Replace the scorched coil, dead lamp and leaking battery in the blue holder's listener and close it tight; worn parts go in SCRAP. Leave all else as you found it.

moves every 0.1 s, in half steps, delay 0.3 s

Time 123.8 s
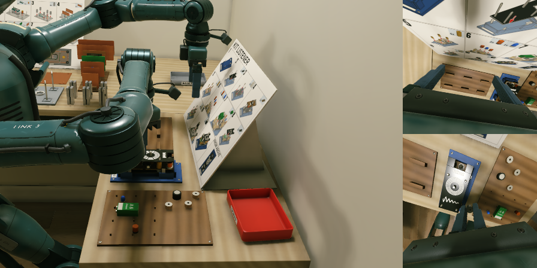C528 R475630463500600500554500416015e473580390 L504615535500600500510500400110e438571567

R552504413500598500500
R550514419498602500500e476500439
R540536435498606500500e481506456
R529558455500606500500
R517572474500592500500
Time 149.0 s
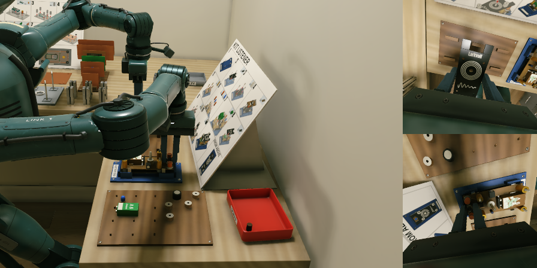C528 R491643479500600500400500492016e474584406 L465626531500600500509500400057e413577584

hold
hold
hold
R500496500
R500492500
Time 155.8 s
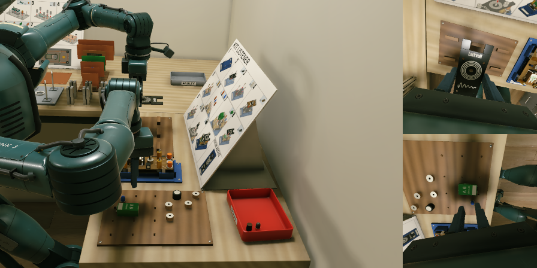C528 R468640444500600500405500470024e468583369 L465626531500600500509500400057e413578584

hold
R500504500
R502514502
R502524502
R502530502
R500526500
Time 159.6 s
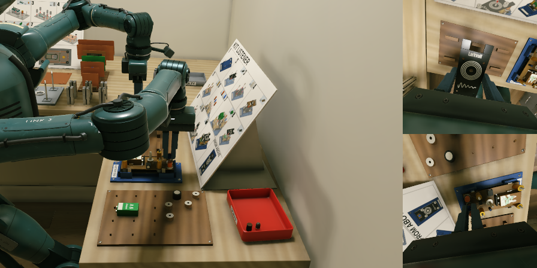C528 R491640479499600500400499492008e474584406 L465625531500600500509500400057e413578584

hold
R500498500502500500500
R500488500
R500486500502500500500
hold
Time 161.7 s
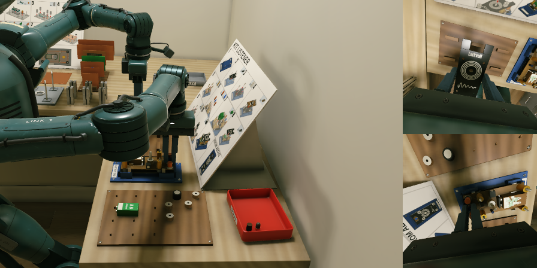C528 R491643479501600501400501492008e474585406 L465626531500600500509500400057e413578584

hold
R500500500500500500500
hold
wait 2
R500496498500500500510
R498488498500498502508
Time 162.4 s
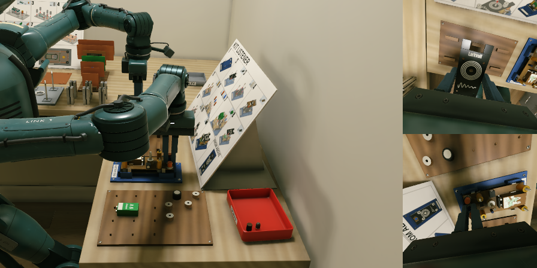C528 R491643479500600500400500493008e474585406 L465625531500600500509500400057e413577584

R500472498
R500458500500496500500
R496454500500480500500
R488458500500456500519
R468472497500428500500
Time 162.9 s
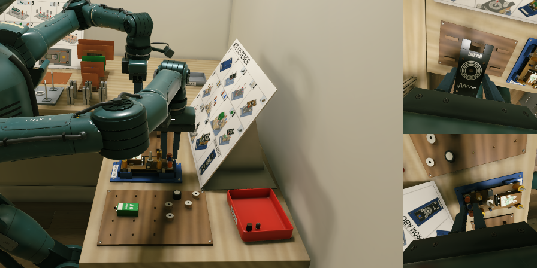C528 R491639478499600500400499492016e474583405 L465626531500600500509500400057e413578584

R448484497500406500500
R434494494500396500500
R430500494500394500500
R434508494500394500500
R444514495500398500500
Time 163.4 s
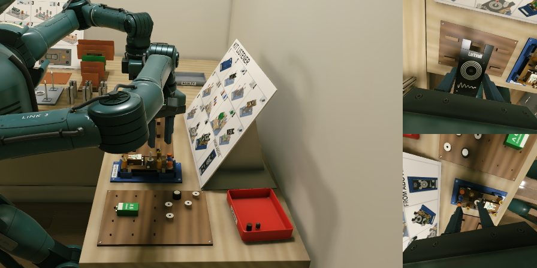C528 R483631478500600500422500437035e473580404 L465626531500600500509500400057e413578584

R466524497500416500500
R486528500500436500500
R496520500498466500500
R498508500498488500500
R500500500
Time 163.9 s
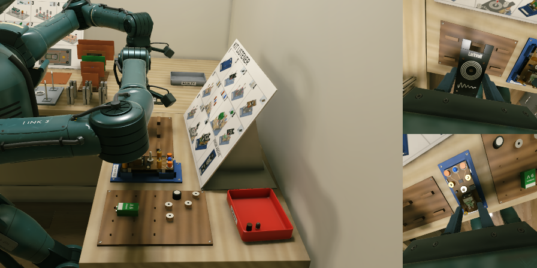C528 R469634477500600500498500400035e474583402 L465625531500600500509500400057e413578584

hold
hold
hold
R502516500
R502530500
R500532500
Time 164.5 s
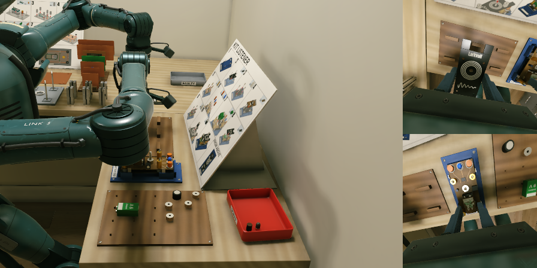C528 R469636477500600499508499400035e474584402 L465626531500600500509500400057e413578584

R500522500
hold
hold
R500500500
R500500500502500500465
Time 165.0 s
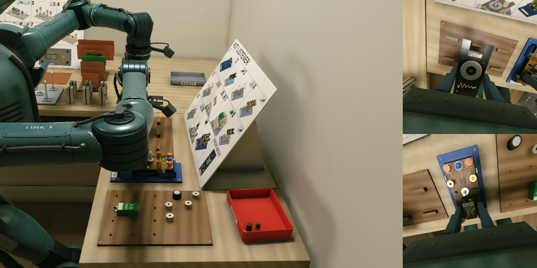C528 R469642477500600499508499400035e474587402 L465626531500600500509500400057e413578584

hold
R500500500500500500500
hold
R500496498
R500490498
R500486498
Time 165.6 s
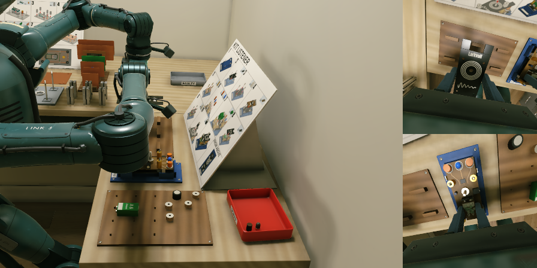C528 R469642477500600500508500400026e474588402 L465626531500600500509500400057e413578584

R500488500
hold
hold
hold
R500478500
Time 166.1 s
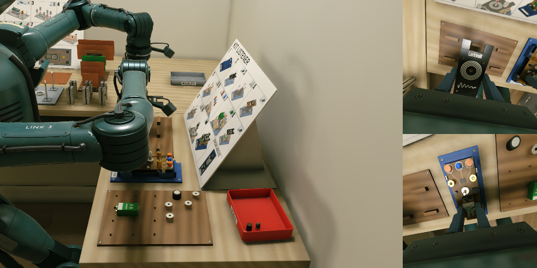C528 R469640477500600500508500400025e474587402 L465625531500600500509500400057e413578584

R502458498
R508448492
R521452481500498500500
R543470459
R564488442500498500500
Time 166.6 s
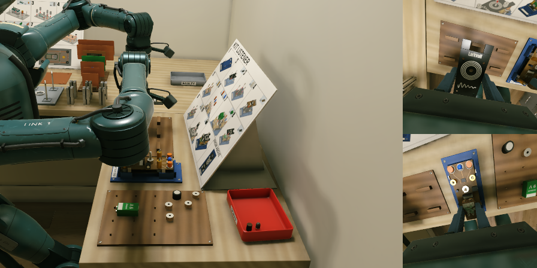C528 R470634477500600500508500400025e474584402 L465626531500600500509500400057e413578584

R578498430500498500500
R580500430500498500500
R580500430500498500500
R582500432
R586500438498496498500
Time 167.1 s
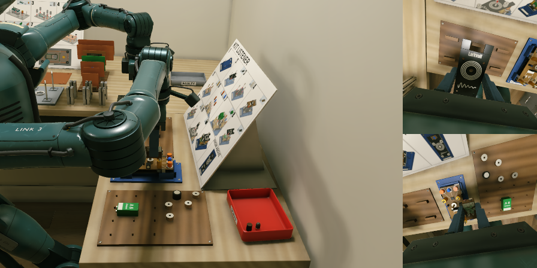C528 R484629463500600500510500400025e474582391 L465626531500600500509500400057e413578584

R589500446
R593500454500498500500
R599500461500498500500
R601500471500496498500
R603502477
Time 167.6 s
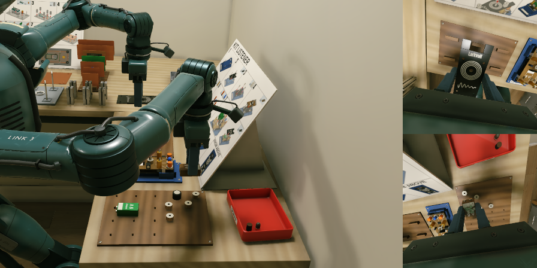C528 R507629447500600499512499401025e472584382 L465626531500600500509500400057e413578584

R594512482500498498500
R582526486500498498500
R554542491500496498500
R524550497
R508534502
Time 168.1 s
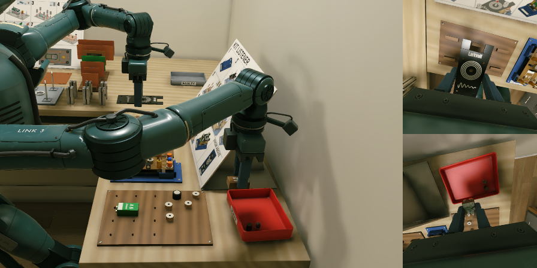C528 R533631439499600500515500401025e474584392 L465625531500600501509501400057e413578584

R502512502
R500500502
hold
R500502500
R500516500
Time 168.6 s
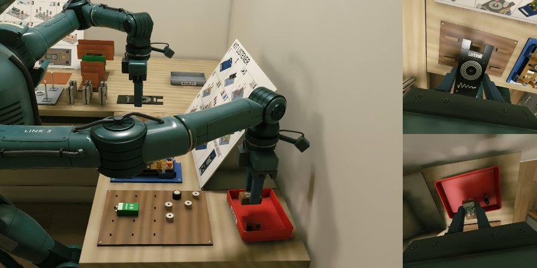C528 R538639438500600500516500401025e474588399 L465626531500600500509500400057e413578584

R500532500
R500540500
R500538500
R500528500
R500520500
R500510500
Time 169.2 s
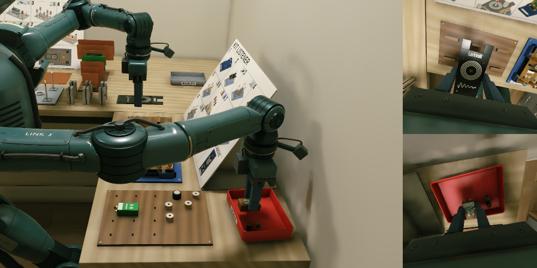C528 R538644438500600500516500401025e475591399 L465626531500600500509500400057e413578584

hold
hold
R500502500500500500510
R500502500500500500508
hold
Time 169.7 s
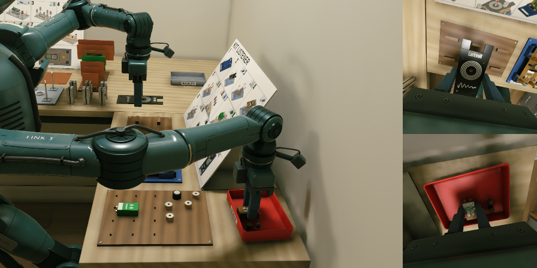C528 R538649438500600500516500401025e475593399 L465625531500600500509500400057e413578584

hold
R500486500
R500460500
R486446500
R464450499500502500500
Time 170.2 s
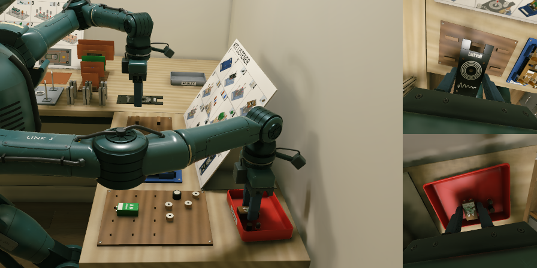C528 R538649438500600500516500401033e475593399 L465626531500600500509500400057e413578584

R436466496500504500505
R408484496500504500500
R392496493500504500500e482492410
R386500493500504502500
R386500495500504502500
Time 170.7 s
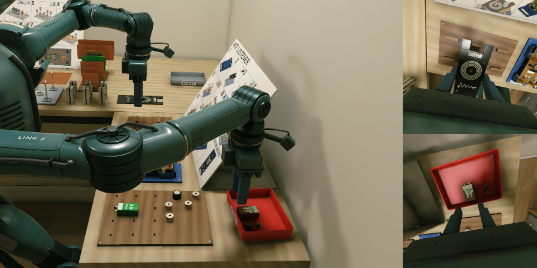C528 R531638438500600500515500401038e474588389 L465626531500600500509500400057e413578584

R386500495500504502500
R386500493500504502500
R386500493500504502500
R388502495500504504500
R392502495500504504500
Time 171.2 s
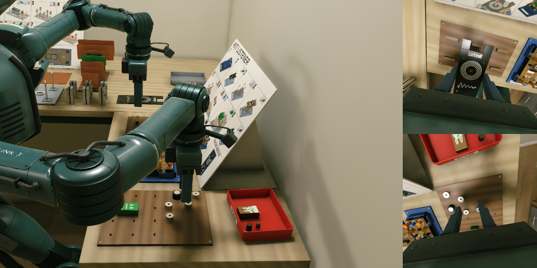C528 R502638437501600499511499401038e469587369 L465625531500600500509500400057e413578584

R414512496500504502500
R444528499
R472532499500502502500
hold
hold
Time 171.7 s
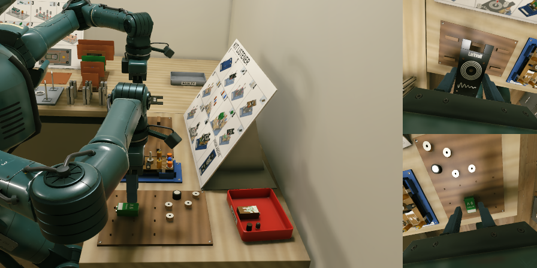C528 R472639435501600500508500400038e465588361 L465625531500600500509500400057e413578584

hold
R498514500
R496528498500502500500
R498532498
R500526500
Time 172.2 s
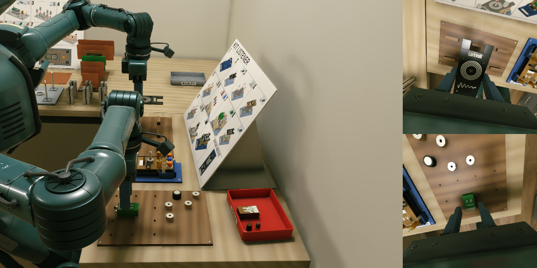C528 R470642435500600500507500400038e465590360 L465626531500600500509500400057e413578584

R500514500
hold
R500500500
hold
R500500500500500500462
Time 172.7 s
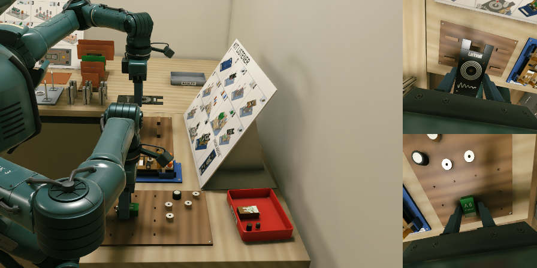C528 R470649435500600500506500400038e465593360 L465626531500600500509500400057e413578584

hold
hold
hold
R500496500
R500478500500502500500
R500458500500512500500e500474502
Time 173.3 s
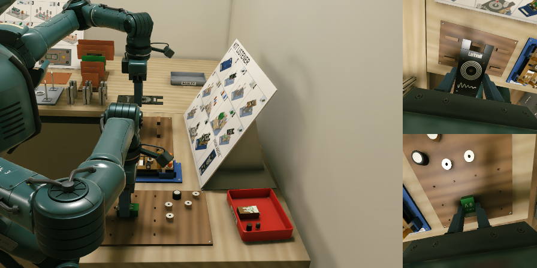C528 R470649435500600500506500400026e464593360 L465626531500600500509500400057e413578584

R500444504500544500500e502464506
R500440508500580500500e502460506
R500444518500602502500
R499452528500608502500
R499462542500612500500
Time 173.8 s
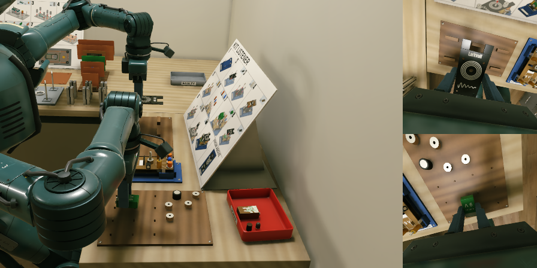C528 R470641435500600500492500400025e465589360 L465625531500600500509500400057e413577584

R499474554500614500500
R498486568500614500500
R498494576500614500500e520474571
R498500578500614500500e516474574
R498500580502614500500e510472574
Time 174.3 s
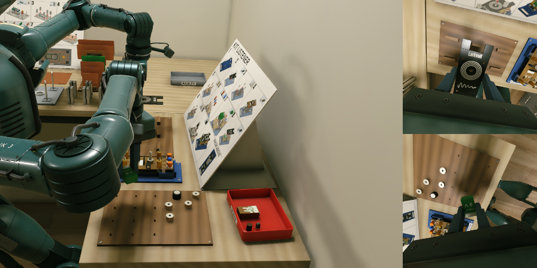C528 R470629444499600500412499452025e468580369 L465625531500600501509500400057e413578584

R498500580502614500500e506476576
R498500578500614500500
R498508570500614500500
R499518558500610498500
R499530534500592498500
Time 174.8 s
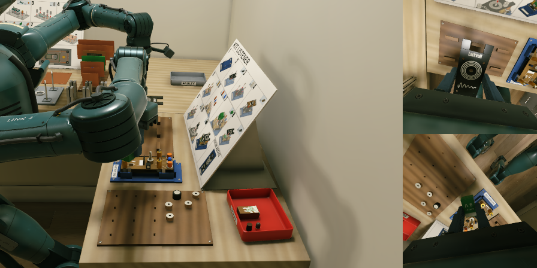C528 R469629465499600500415499552025e472573390 L465626531500600501509501400057e413578584

R500534514500570500500
R502524502502540500500
hold
R500500498500502500500
hold
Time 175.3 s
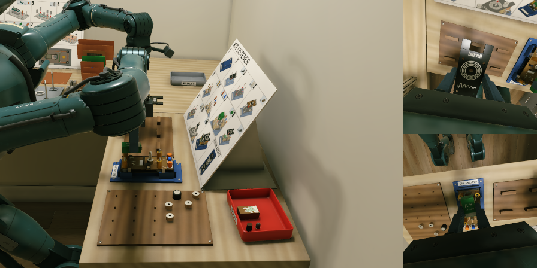C528 R469634477500600500486500599025e472572402 L465626531500600500509500400057e413578584

R500500500
R502506500
R504512500498498498500
R502524500
R500532500
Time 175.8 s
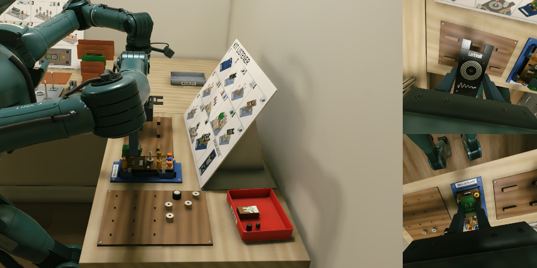C528 R469636477500600500493500600025e472572402 L465626531500600500509500400057e413578584

R500532500
R500522500
R500516500
hold
hold
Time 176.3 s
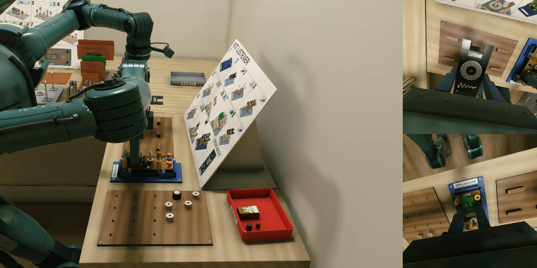C528 R470642477501600500492500600025e472575403 L465625531500600500509500400057e413578584

hold
R500502498
R500496498
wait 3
R500500500
hold
hold
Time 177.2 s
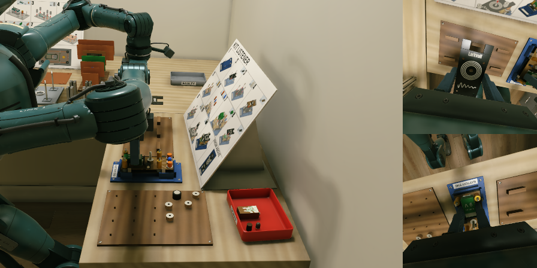C528 R470642477501600500492500600025e472575403 L465626531500600500509500400057e413578584

hold
R500498500502500502510
R500492500502500502509
R498472500500496500500
R500454498500492500500
R504444484500480500500
R509448466500470500490
R518468438500462500500
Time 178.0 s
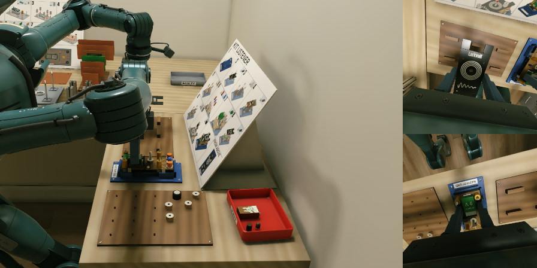C528 R470640477500600500491500600034e472574403 L465626531500600500509500400057e413578584

R524490415500460500500 L500500494
R529500401500458500500 L507500466
R529500399500458500500 L514502434
R529500397498460500500 L518504410
R529502399498460500500 L521504400
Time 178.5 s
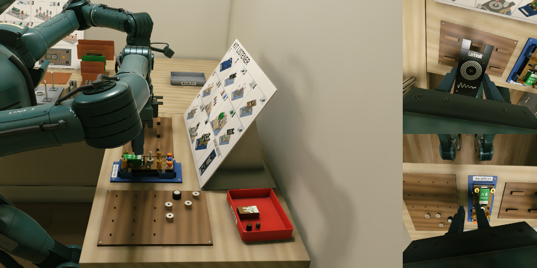C528 R473630465500600501464499593024e471571389 L465626531500600500509500400057e413578584

R529502401500458500500 L521504396e580472438
R526504409500460500500 L521506396e576472430
R520514432498466500500 L523504397e572476426
R511526462498474500500 L523506399
R504522484500484500500 L520512404
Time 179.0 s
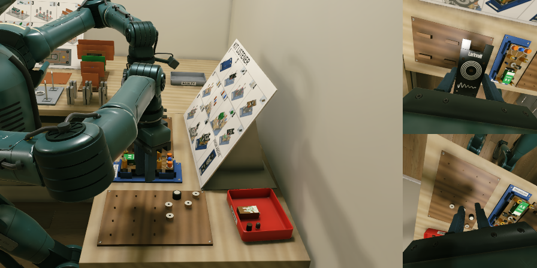C528 R480630440500600501435500576024e465576364 L470626511500600501509501400057e432572572

L518520414498500500500
L511534442
L505544472
L502532492
hold
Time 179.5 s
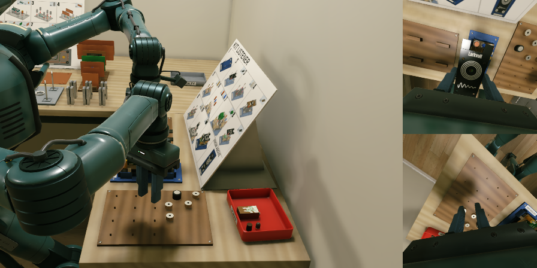C528 R483634428500600501418499558024e461580356 L475629484500600501509501400057e450568551

hold
L500500502
hold
hold
L498512500
L498524500e502504498
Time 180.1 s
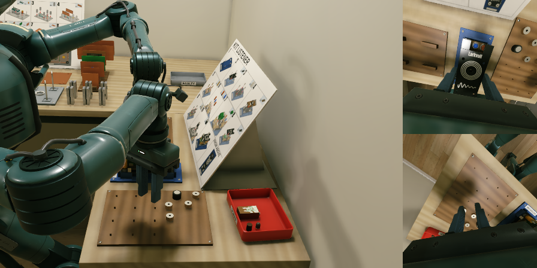C528 R483634428500600501419499558024e461580356 L477635478500600500509500400057e452571548

L500524500500502500500
L500516500
hold
hold
L500500500
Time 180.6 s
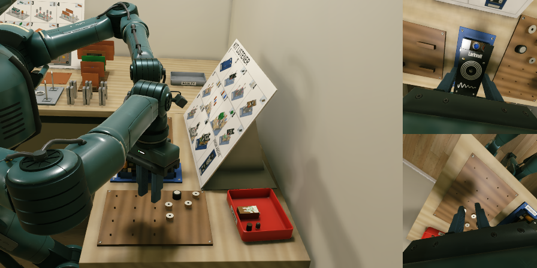C528 R483634428500600501419499558024e461580356 L477639478500600500508500400057e453572548

hold
L500500500500500500511
hold
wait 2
L500496500
L498468500
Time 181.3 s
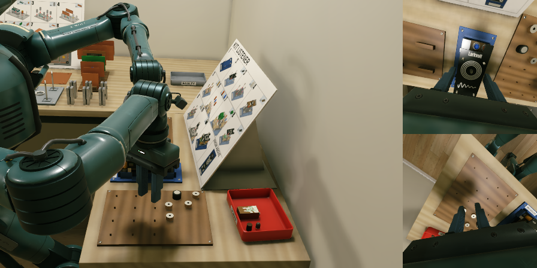C528 R483634428500600501419499558024e461580356 L477640479500600500508500400068e453573548

L498438506
L491434528
R502498502500498500500 L485450556
R504484508498486500500 L478468579
R510474516498472500500 L474480591e438498576
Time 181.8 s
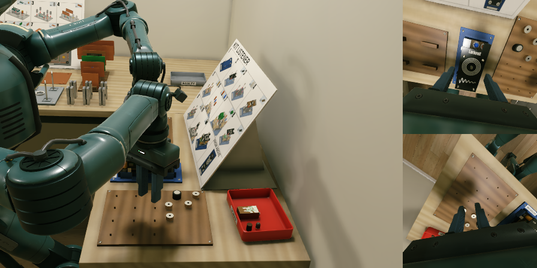C528 R483634428500600501419499558024e461580356 L476633479500600500508500400068e452570549

R523484535500452500500 L471486597e430504576
R535504551500436500500 L471488599e426514572
R535534553500422500500 L471490597e422520566
R529554543500416500500e525526545 L471488597
R517558524500430500500e515526526 L471486597
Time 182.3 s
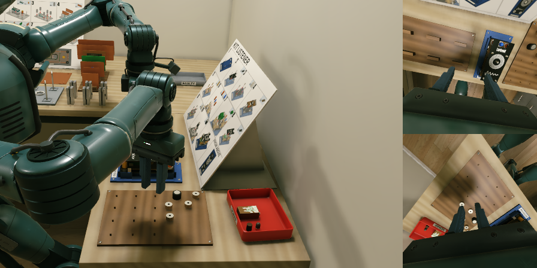C528 R485630430500600500411500546024e463578360 L471625497501600500508500400068e437569567

R508548510502450498500 L474486595
R502528502502474498500 L478490579
L482492560
L491496532
hold
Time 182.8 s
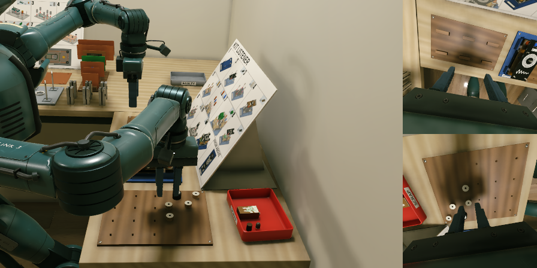C528 R492641441499600499402499482024e469584370 L463622523500600499508499400068e415575583

hold
L500500500
R500502500
R502514500
R506528500
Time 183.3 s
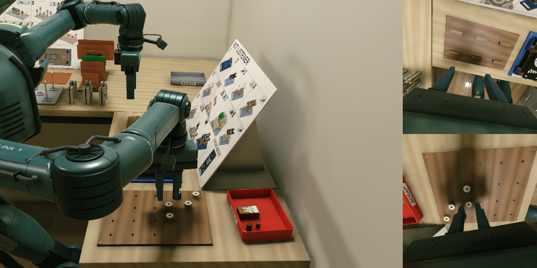C528 R492643441500600500403500475024e469585369 L460620533500600500508500400068e408578586

R504532500
R502528498
R500516498
R500506500
hold
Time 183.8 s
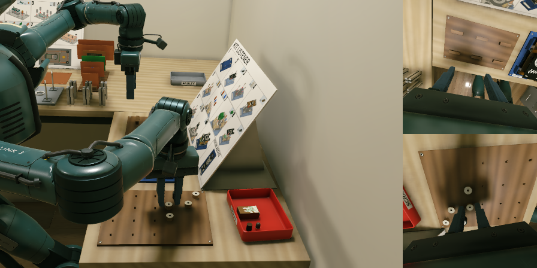C528 R493648441500600500403500475024e469587370 L460621533500600500508500400068e408578586

hold
R500500500500500500487
hold
hold
hold
hold
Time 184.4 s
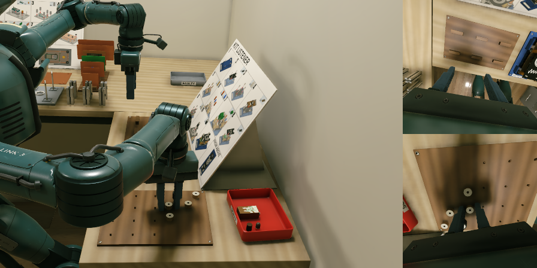C528 R493650441500600500403500475024e469588370 L460620533500600500508500400068e408578586

R500500500500500500495
R500486500500490500500
R500460500500470500500
R496438504500440500500
R490426510500412500500
R479432521498394500500
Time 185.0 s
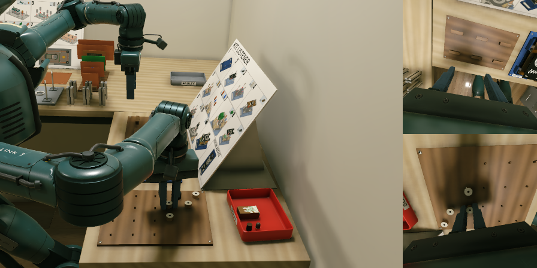C528 R493648441500600500405500469014e469588370 L460621533500600500508500400068e408578586

R467446535498388500500e505472524
R453466549500386500500
R442482561500388500500
R436494568500388500500
R432500572500388500500
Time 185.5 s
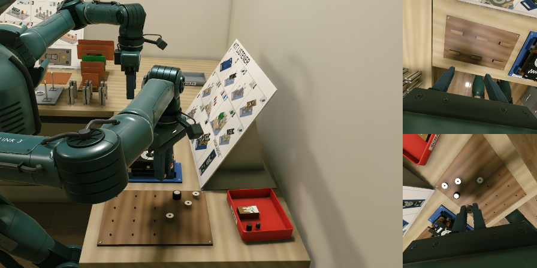C528 R488631446500600500462500407014e469581373 L460620533500600500508500400068e408578586

R432502572500390500500
R434504570500392500500
R447512557500402500500
R469526533500420500500e503512534
R488528514502448502500
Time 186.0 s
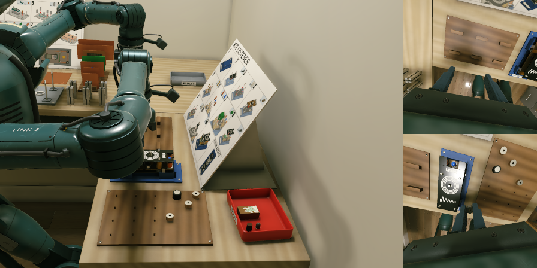C528 R470630465500600499560499420014e473581388 L460620533500600500508500400068e408578586

R498514504502478500500
R500502500500494500500
hold
R500500500
R500506500
